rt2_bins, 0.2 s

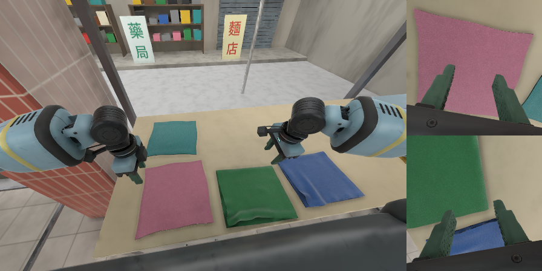R 423 -307 983, 17 0 -99, 99 0 17, 50. L 414 165 982, -1 0 -100, 100 0 -1, 50. Base. Head -8 45. Camera 148 -11 1397, 70 -10 -71, -14 -99 0

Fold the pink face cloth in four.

0 128 128 128 128 128 128 139 128 128 128 128 128 128 139 132 144 128 128 128
